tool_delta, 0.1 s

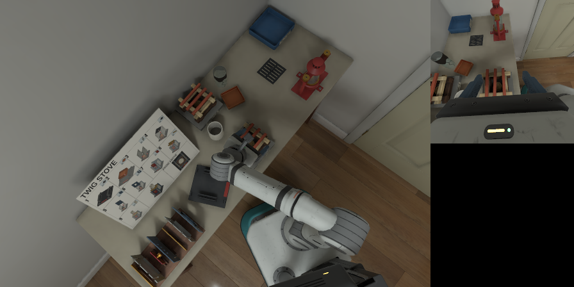R 40 1113 319, 46 69 55, 77 0 -64, 89. Camera 1340, -8 96 27, 100 9 0

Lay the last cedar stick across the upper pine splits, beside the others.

done
